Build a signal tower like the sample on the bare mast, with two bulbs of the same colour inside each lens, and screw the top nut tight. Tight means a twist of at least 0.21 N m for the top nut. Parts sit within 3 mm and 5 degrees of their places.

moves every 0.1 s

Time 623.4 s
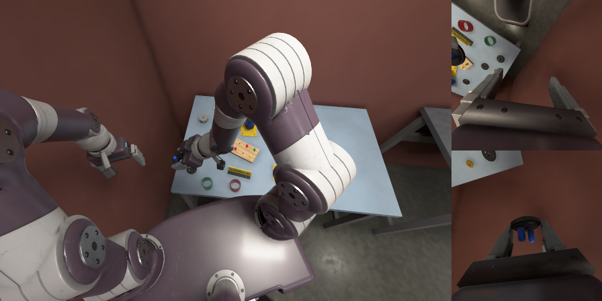C561 R459650326433573513481500402056e515542301 L419642316499600504405500470094e438535270

B501496498
B502488492
B503478484
B504467477
B505456471
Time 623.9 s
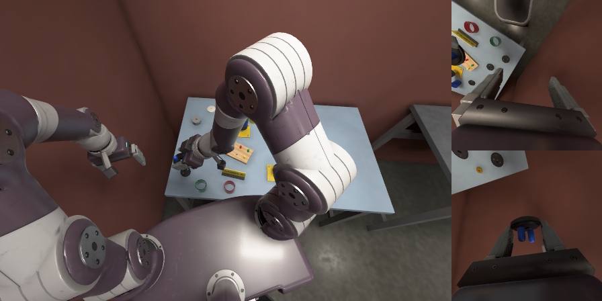C561 R461650326433573513481500402056e517542302 L420642317499600504405501470094e441535270

B506448465
B507442460
B507436457
B507433455
B507432453
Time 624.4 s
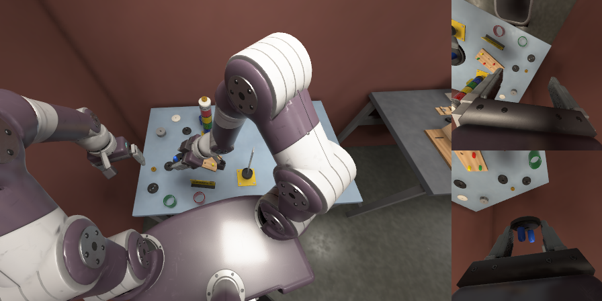C561 R460650326433573513481500402056e515542300 L419642316499600504405500470094e439535269

B507432453
B507435456
B507439459
B506445462
B506453467
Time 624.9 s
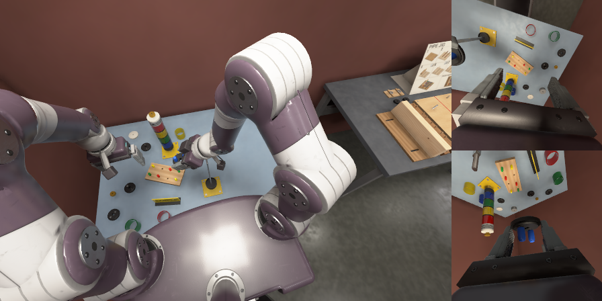C561 R459649326433573513481500402056e514542300 L419642316499600504405500470094e437535269

B505462474
B504472481
B502482488
hold
hold
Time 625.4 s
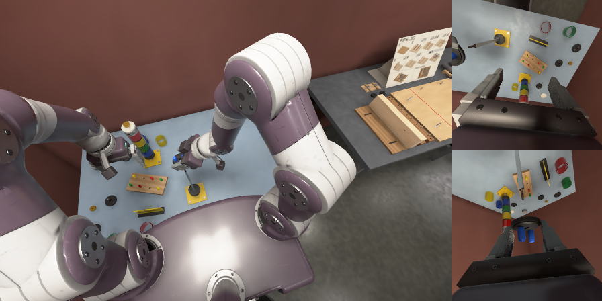C561 R459649326433573513481500402056e513542300 L418642316498600504405500470094e437535269

hold
hold
hold
hold
hold
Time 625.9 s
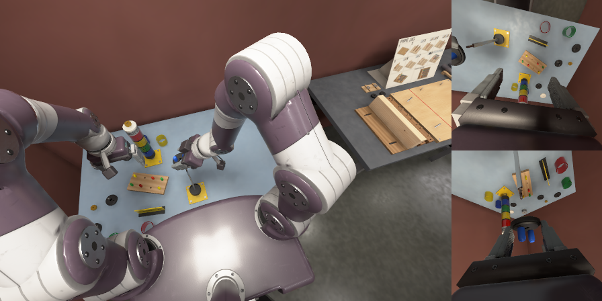C561 R459650326433573513481500402056e515542301 L419642316499600504405500470094e438535269

hold
hold
R500509499
R501518499
R502518499
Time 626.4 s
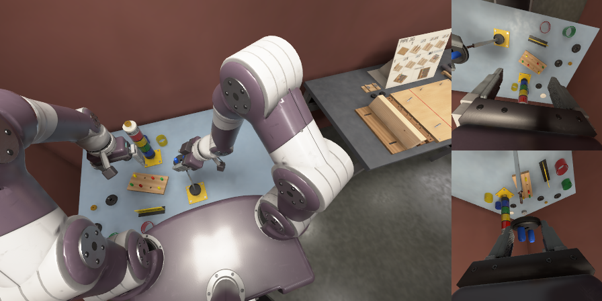C561 R459653326433573513481500402056e512545303 L419642316499600504405500470094e438535270

R502513499
R501507499
hold
hold
hold
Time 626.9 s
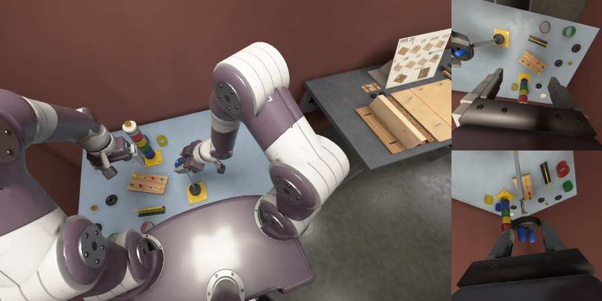C561 R460657326433573513481500402056e510548305 L419642316499600504405500470094e438535270

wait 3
R501499499
hold
R502499499500499500500
hold
R502499500500500500500
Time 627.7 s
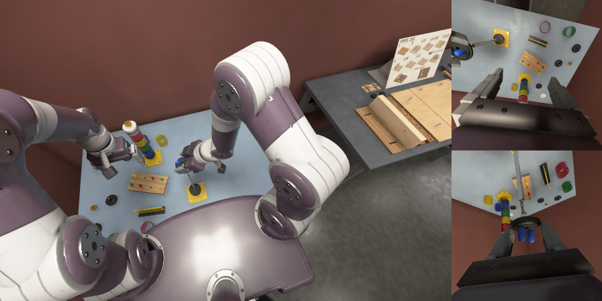C561 R460657326433573512482500402056e511548306 L419642316499600504405500470094e438535270

hold
R501499499
hold
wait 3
R501507500500501500500
R502514500
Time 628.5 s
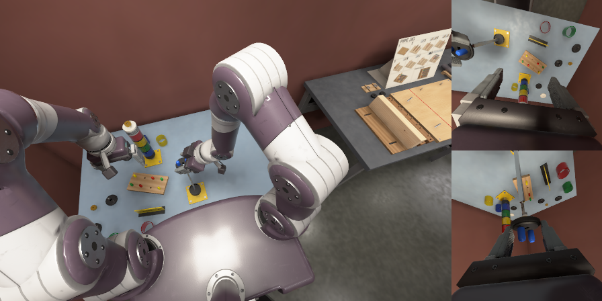C561 R460659326433573513481500402056e510549306 L419642316499600504405500470094e438535270

R502515500
R501511500
R501506499
hold
hold
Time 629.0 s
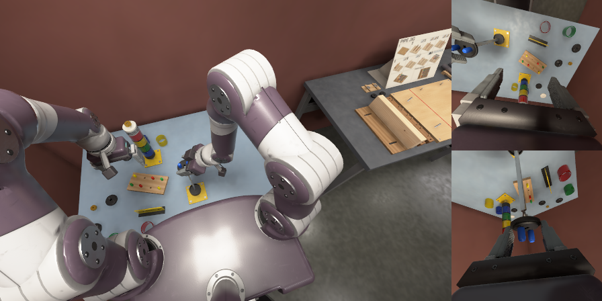C561 R460663326433573513481500402056e507553309 L419642316499600504405500470094e438535269

hold
R501509499
R501519499
R501519500
R501516500
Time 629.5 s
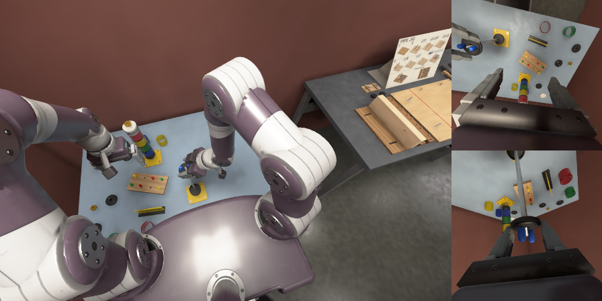C561 R460670326433573513481500402056e505558313 L419642316499600504405500470094e438535269

R501521499
R501530499
R501540500
R500548499
R501551499
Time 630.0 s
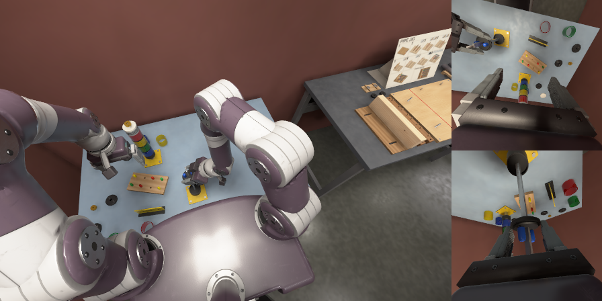C561 R460691326433573512481500402057e498576320 L419642316499600504405500470094e438535269

R501552499
R501552499501501500500
R501551499
R500550499
R501547500
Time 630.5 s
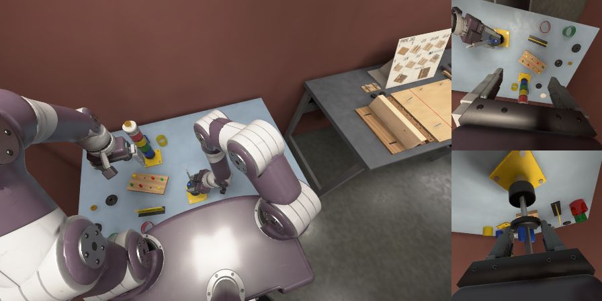C561 R460718326433573513481500402057e493605325 L419642316499600504405500470094e438535269

R501537499
R501525499
R501516499
R501511499
hold
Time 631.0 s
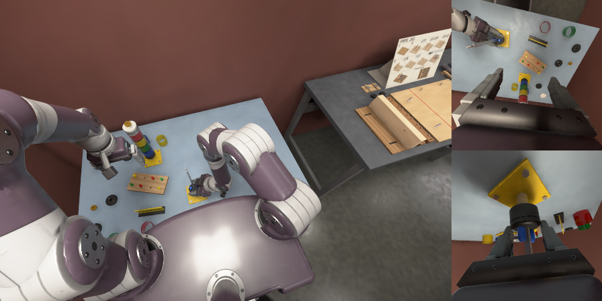C561 R460729326432572513481500402056e493618326 L419642316499600504405500470094e438535270

R501504499
hold
hold
R501504499500500499519
hold
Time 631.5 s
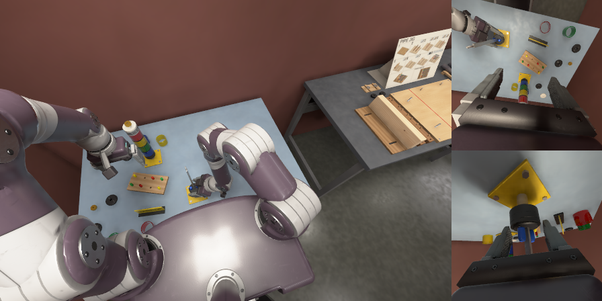C561 R461729326433573513481500402076e494618326 L419642316499600504405500470094e438535270

hold
hold
R506493498 L498506500
R516483497 L492518502500498500500
R522477497500501499500 L485531506500497500500
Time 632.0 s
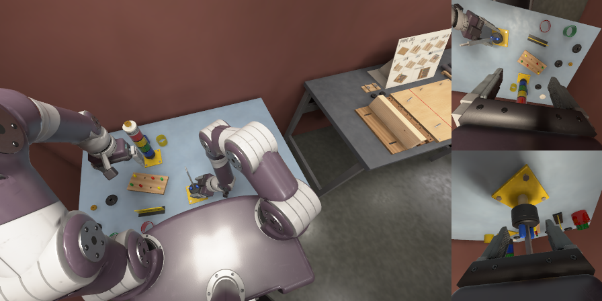C561 R465725325433573513480500402075e495616327 L417647317499600504405500469094e436536273

R521477498500504498500 L481541509499496500500
R520475500499508496500 L478546509499495500500
R522471505498513495500 L477547509499494500500
R523467508498517494500 L477547508500494501460
R524466509498518493500 L477547509500494501460
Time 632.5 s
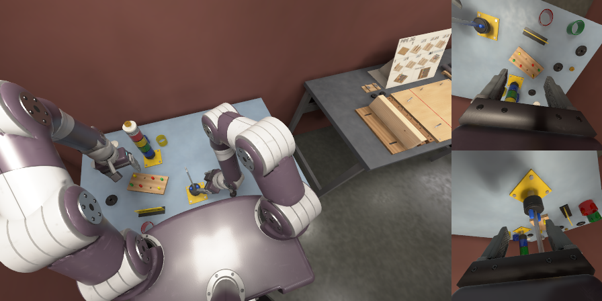C561 R476710327444579524460500408075e499600327 L405672322500600501408500460061e423552291

R523466510497518493500 L478546509500495501460
R522466511496518494500 L478547509500495501476
R523466511496518494500 L478547509500494500500
R524465512495519493500 L478548509500494500500
R524465511494518493500 L478547508501494501500
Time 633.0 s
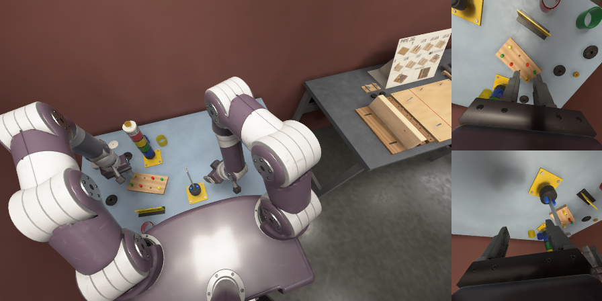C561 R489692333464587533433500426075e504576322 L393697328501600499413500451030e410574304

R524465510494518493500 L478547507501494501500
R526465509493518493500 L479547508501494501500
R527464508492517493500 L479548508501494501500
R528464507490516493500 L480546508501494501500
R529464507489516493500 L481543507501494501500
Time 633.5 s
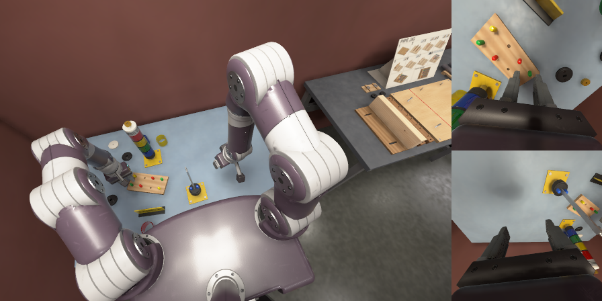C561 R502674337484595527414499450075e515552313 L381722332501600499419501441030e401601308

R531464506488515493500 L485535505501495501500
R534463506487514493500 L490524503501496501500
R537465505486512493500 L494513502
R538468505486509494500
R533475504488506495500
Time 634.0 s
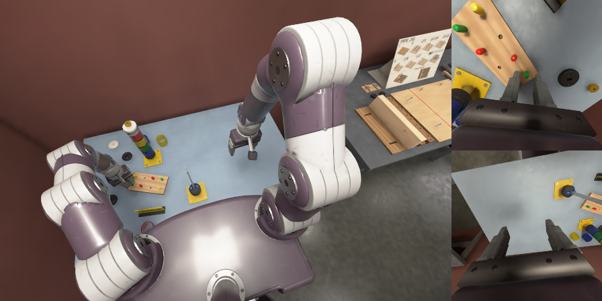C561 R519656340497600506405499469075e529539304 L377732334501600500422501438030e399614308

R524484504492504496500
R515492502
R507497500498500498500
R502499499499500499500
hold
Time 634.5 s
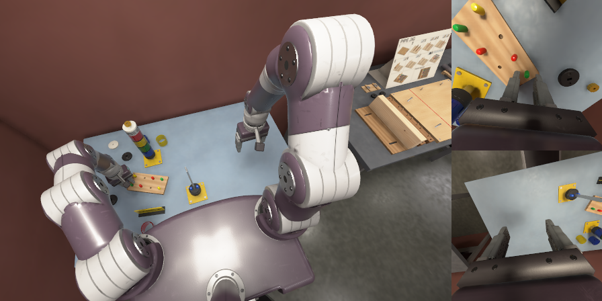C561 R524654341500600500404500471075e531538304 L377732334500600500422500438030e399614307

R501499499
hold
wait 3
L498508501
L496515503
L497518503
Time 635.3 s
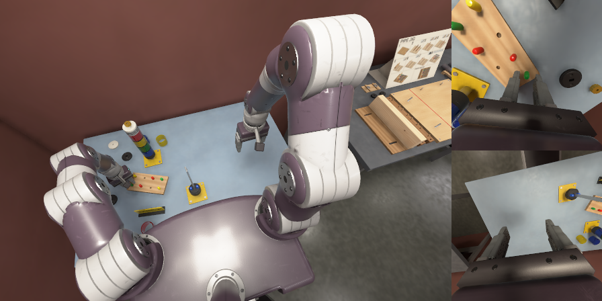C561 R524653341500600500404500471075e531537303 L376735335501600500422500438030e399618307

L498516502
L500513500
L501509499
hold
hold
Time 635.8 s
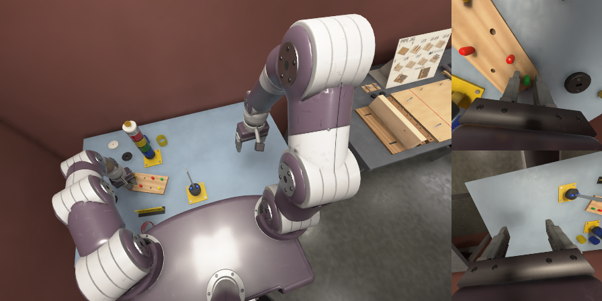C561 R524653341500600500404500471075e531537303 L376742335501600500422500438030e399625307

hold
L500499499500499501470
hold
L501499499500500500500
hold
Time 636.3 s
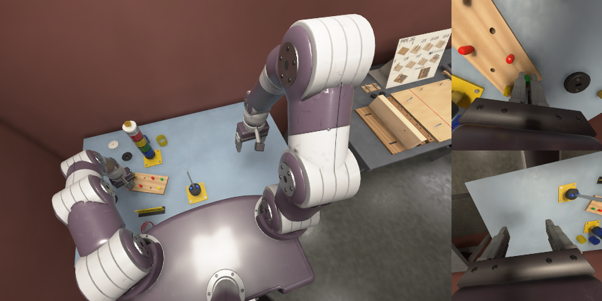C561 R524653341500600500404500471075e531538303 L376741335500600500422500437012e400625307

hold
hold
L499490499500499500500
L496480497500498500500
L486477491500494500500
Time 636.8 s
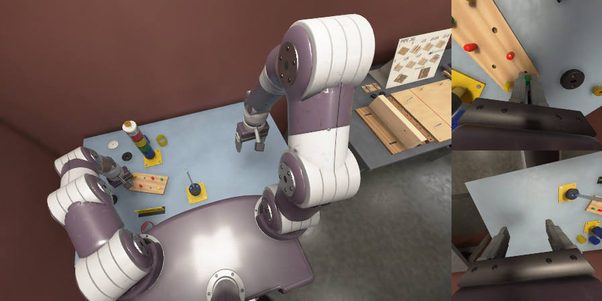C561 R524653341500600500404500471075e531538303 L374736334500600500423500436012e399621307

L474480484500491500500
L463487477500489500500
L458493473500488500500
L459502472500489500500
L466509474499491501500
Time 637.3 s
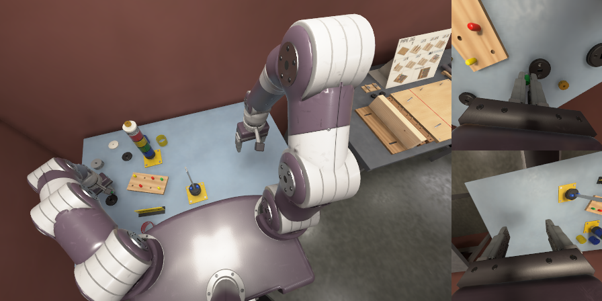C561 R524653341500600500404500471075e532538304 L355733322501600501438501422012e388619297

L476509481499493501500
L486506488500496501500
L494503494
hold
hold
hold
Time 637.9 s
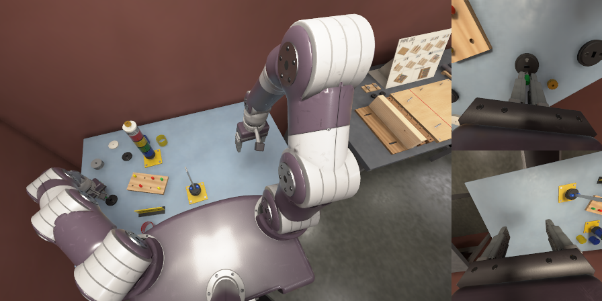C561 R524653341500600500404500471075e531538304 L349736318500600500442500419012e385625292

hold
hold
hold
hold
L502498500
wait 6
L499505500
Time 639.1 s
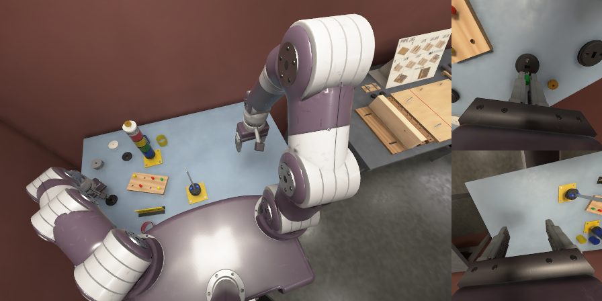C561 R524653341500600500404500471075e531538304 L349736318500600500442500419012e385624293

L498510500
L499511499
L500508499
L500507499
L501507499
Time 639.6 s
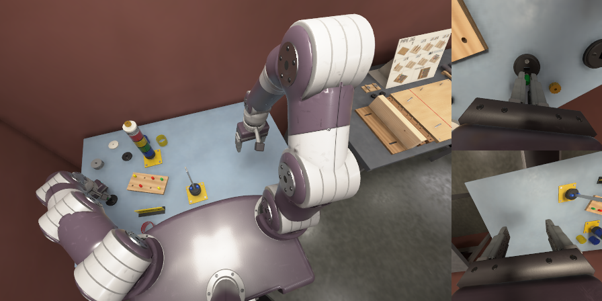C561 R524653341500600500404500471075e532538304 L348741318500600500442500419012e386632292

L501504500
hold
hold
hold
L501499499500500500510
hold
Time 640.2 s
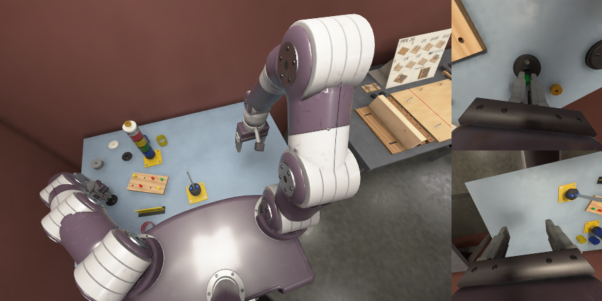C561 R524653341500600500404500471075e531538304 L348742318500600500442500419013e386633291

hold
hold
L501492500
L502481500
L509472504500502500500
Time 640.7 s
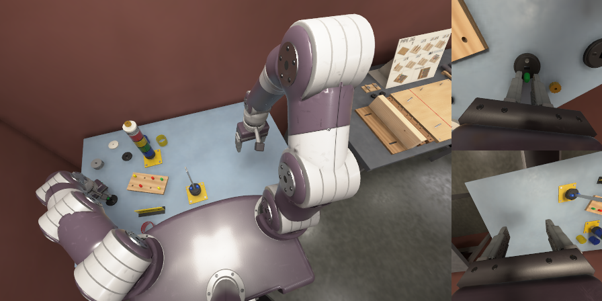C561 R524653341500600500404500471075e532538304 L348739318500600500442500419022e386629292

L523470510500504500500
L537472515499505499508
L546477519499506499500
L551483521499507499500
L554488521500507499500
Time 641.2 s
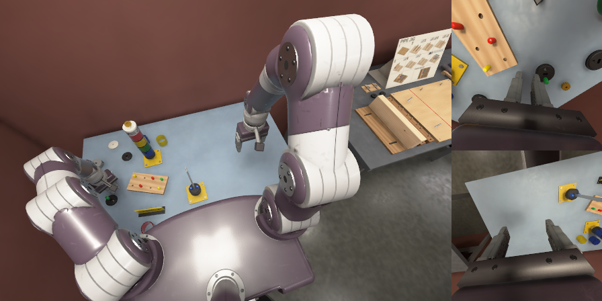C561 R524653341500600500404500471075e531538304 L367727326500600500434500425022e393610302

L555493520500507499500
L555497520500507499500
L555501520500507500500
L555505519500507500500
L554508517500507499500
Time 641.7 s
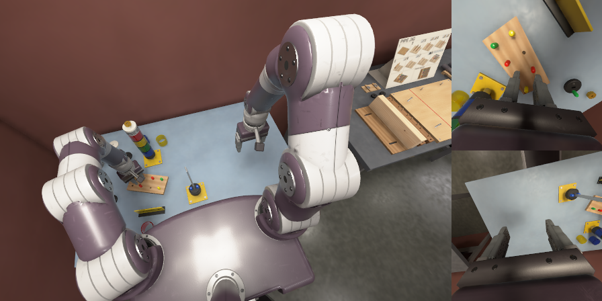C561 R524653341500600500404500471075e531538303 L395726337499600500425499433030e410605313

L552511515501506499500
L543510512501505499500
L530508508
L517505504500502499500
L507502501
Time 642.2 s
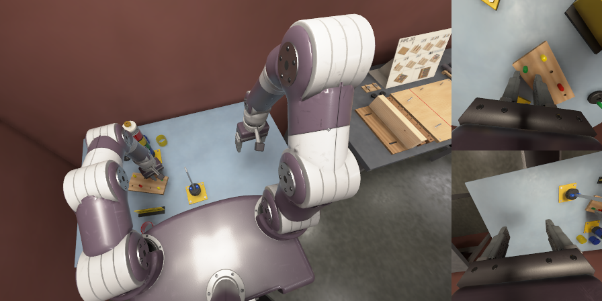C561 R523653341500600500404500471075e531537303 L413731343500600500421500439030e422609319

hold
hold
hold
hold
hold
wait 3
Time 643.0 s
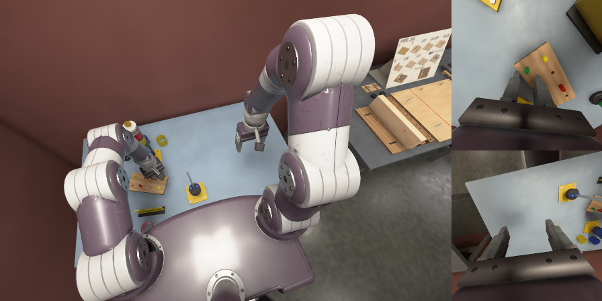C561 R524653341500600500404500471075e531538303 L414731343500600500420500439030e423609319

hold
L500499499
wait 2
L501508499
L501517498
L501520498
L501517499
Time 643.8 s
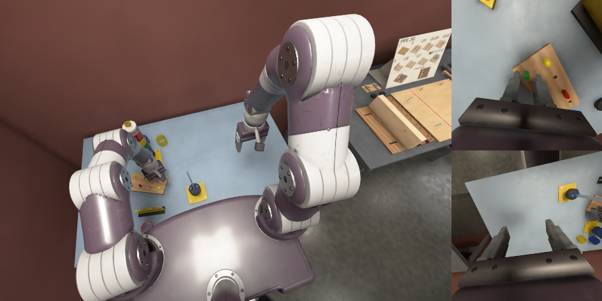C561 R524653341500600500404500471075e531538303 L414738343500600500420500439030e423615319

L501513499
L500509499
L500504499
hold
hold
L500499499500500500470
